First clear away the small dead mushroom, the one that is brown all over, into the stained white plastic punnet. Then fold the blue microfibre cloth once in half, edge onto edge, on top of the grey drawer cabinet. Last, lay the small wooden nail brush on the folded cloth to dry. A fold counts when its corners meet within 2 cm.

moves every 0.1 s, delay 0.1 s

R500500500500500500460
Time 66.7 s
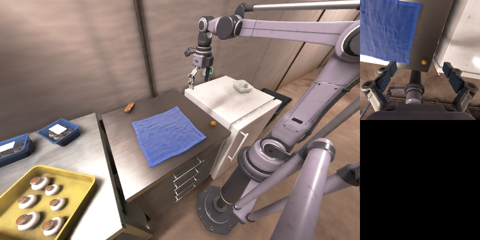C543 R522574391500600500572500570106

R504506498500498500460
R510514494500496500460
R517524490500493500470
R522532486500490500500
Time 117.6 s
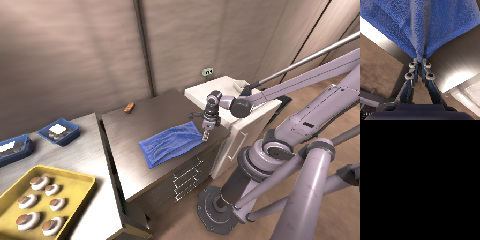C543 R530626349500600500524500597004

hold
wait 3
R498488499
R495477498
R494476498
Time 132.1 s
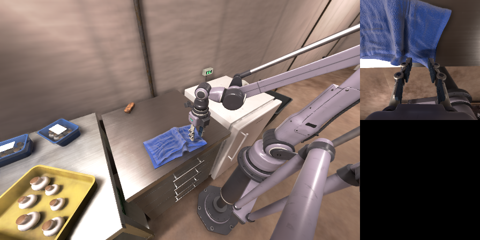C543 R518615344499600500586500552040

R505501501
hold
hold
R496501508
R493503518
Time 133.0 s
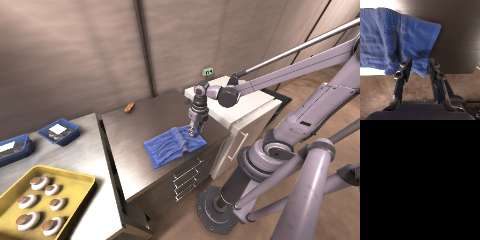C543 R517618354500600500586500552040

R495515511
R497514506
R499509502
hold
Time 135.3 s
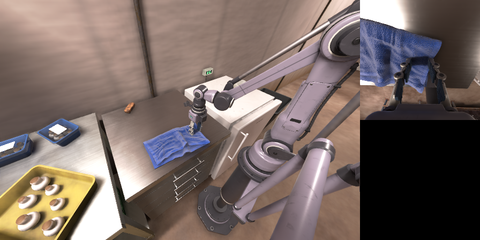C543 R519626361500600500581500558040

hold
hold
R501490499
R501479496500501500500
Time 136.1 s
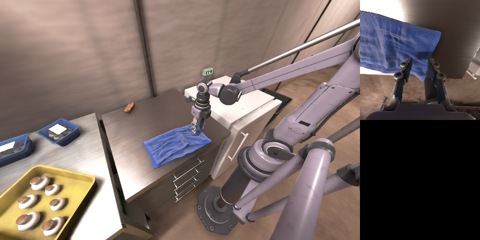C543 R521617357500600500581500559040

R501494489
R501498496
hold
hold
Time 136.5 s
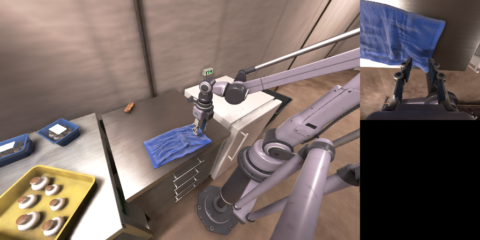C543 R522613351500600500582500558040

R511505491500500500460
R522510482
R525511479
R521509483
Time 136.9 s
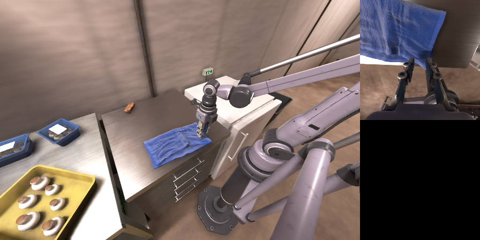C543 R527615347500600500582500558018

R512505490
hold
R500500500
hold
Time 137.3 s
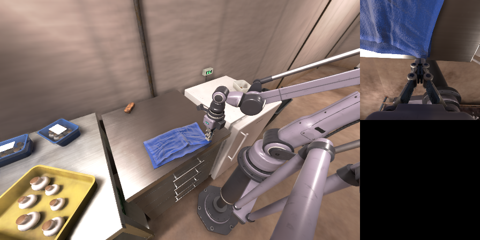C543 R533618343499600500582500558000

R500500500499499500540
R501501500500495500540
R502502500500489500540
R502502500500485500537
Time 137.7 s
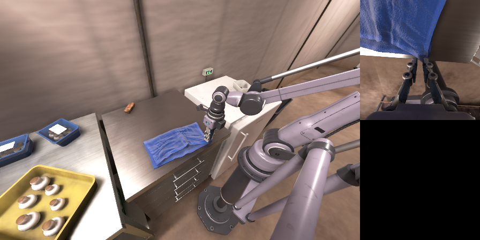C543 R533618343499600500578500562025

R502502500500484500500
R502503500500484500500
R503503500500484500500
R502503500500484500500
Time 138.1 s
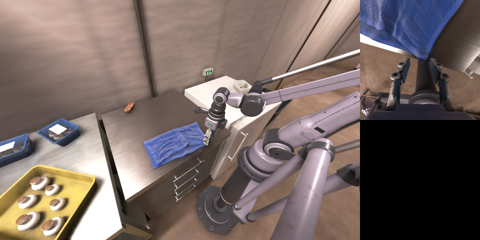C543 R534619343499600500561501579050

R502503500500484500500
R502506500500487500500
R502510500500490500500
R502513500500492500500
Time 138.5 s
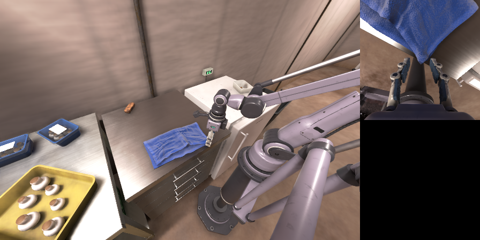C543 R535621343499600500542501591050

R501515500500494500500
R500510500
R500503500500499499500
hold
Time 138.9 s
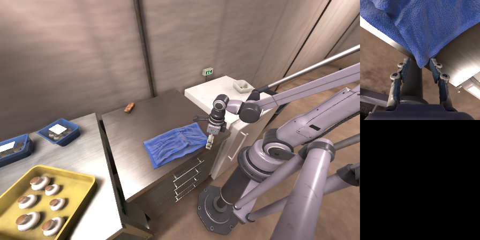C543 R535626343499600500536501593050

R500500500
R500500500500500500460
R500500500500500500460
R500500500500500501460
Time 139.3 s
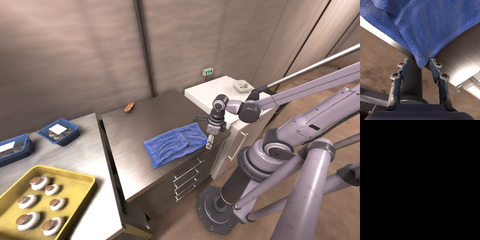C543 R535626343500600500535500594043

R500500500500500501467
hold
hold
hold
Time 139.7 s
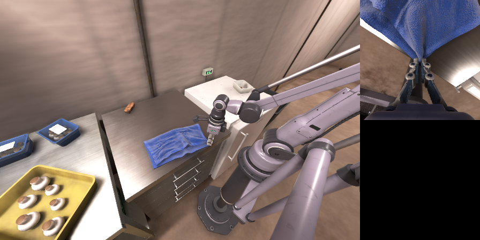C543 R535626343499600500535501594003

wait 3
R501488504500498499500
R503477508500496499500
R508481510500494500500
R510490509501492501500
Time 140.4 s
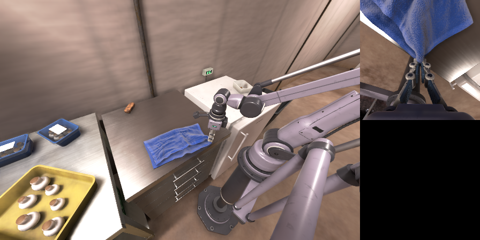C543 R536620345500600499531501595003

R507496505
R503499502
hold
hold
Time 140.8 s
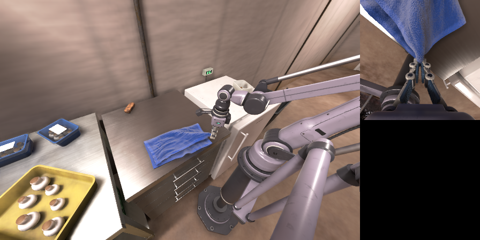C543 R539618347499600500526500597003

R500507498500501499500
R500514497500502500500
R500515497500503500500
R500513498500503500500
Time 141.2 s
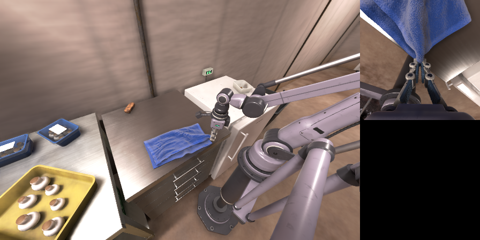C543 R539622346500600500528500596003

R500508499
hold
hold
hold
R500500500500500500540
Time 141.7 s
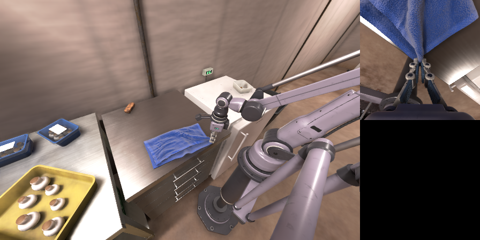C543 R539625346500600500530500595003

R500500500500500500540
R500500500500500500540
R500500500500500500533
hold
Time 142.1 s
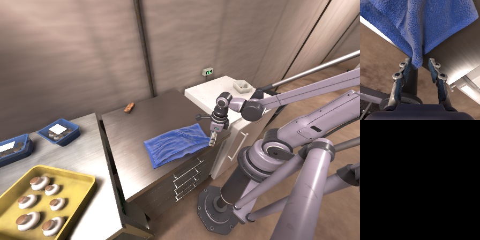C543 R539625346500600500530500595053

hold
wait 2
R500491500500505500500
R498482500500510500500
R494480499500513500500
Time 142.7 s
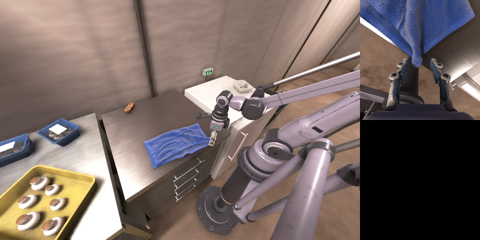C543 R539622346500600500535500594053

R487482498500515500500
R478489497500516500500
R470496496499517500500
R467499495499517500500
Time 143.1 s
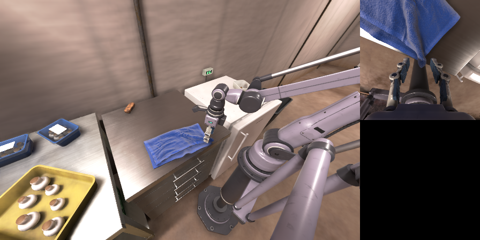C543 R531616345500600500555500583052

R467500495500517500500
R470502495500516501500
R472504495500515501500
R479505496500513500500
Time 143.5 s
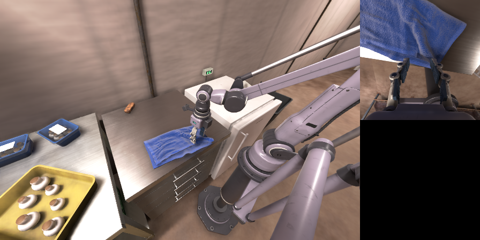C543 R517617342500600500574500567052

R485504497500509500500
R492503498500505501500
hold
hold
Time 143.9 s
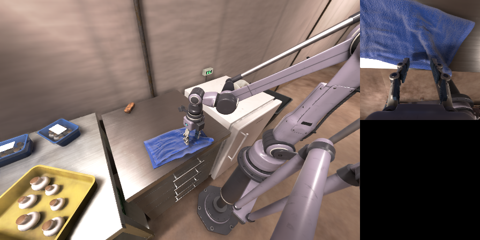C543 R512619341500600500582500557052

hold
R498508499500500500489
R495515498
R494516497
R495514498
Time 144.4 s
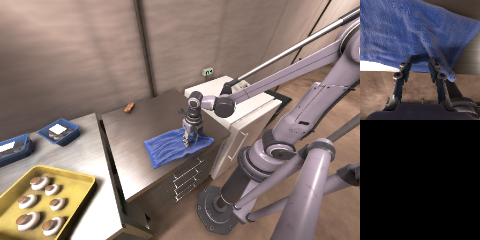C543 R510623340500600500582500557041

R497508499
hold
hold
R500500500499500500490
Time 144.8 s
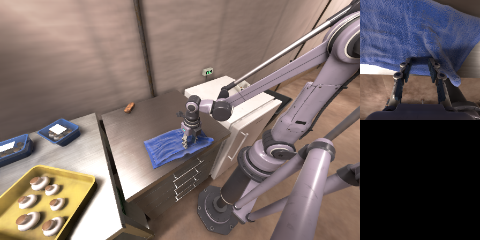C543 R509626340500600500582500558041

R500500500499500500490
R500500500500500500490
R500500500500500500490
R500501500500500500490
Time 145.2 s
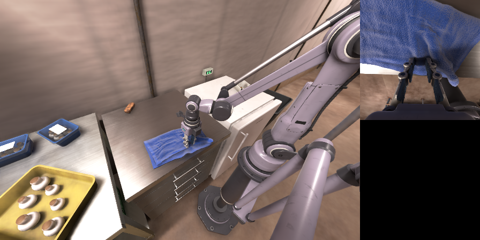C543 R509626340500600500582500558024

R500501500500500500490
R500500500500500500491
R500500500500500500494
hold
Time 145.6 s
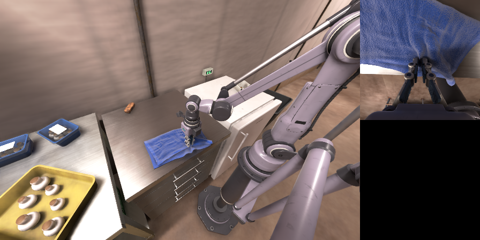C543 R509626340500600500582500558006

hold
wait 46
R498492499
R496485499
R497489499
